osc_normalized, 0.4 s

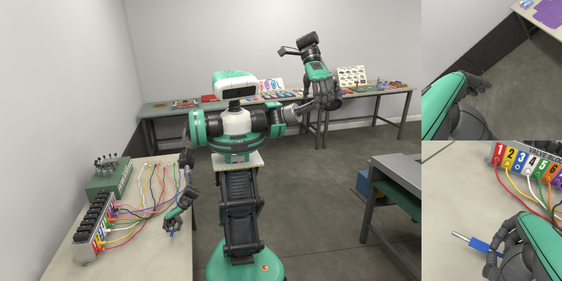R 292 -381 862, 34 -4 -94, -11 -99 0, 0, tips 18 39 105, 19 56 107, 6 45 63, -10 41 56, -22 42 51. L 407 223 1500, 0 0 -100, -100 0 0, 96, tips 15 12 123, 21 -106 124, 4 -106 125, -13 -107 122, -28 -104 102. Base. Camera 1262 -183 1766, -91 3 -40, 7 99 -9

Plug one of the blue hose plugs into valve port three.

[-0.008, -0.284, 0.088, 0.028, -0.016, -0.296, 0.99, 0.000, 0.000, 0.000, 0.000, 0.000, 0.000, 0.000, 0.000, 0.000, 0.002, 0.010, -0.005, 0.000, 0.000, 0.000, 0.000, 0.000, 0.000, 0.000, 0.000, 0.000, -1.00, 0.000, 0.000, 0.000, 0.000, 0.000, 0.000, 0.000, 0.000, 0.000, 0.000, 0.000, 0.000, 0.000, 0.000, 0.000, 0.000, 0.000, 0.000]
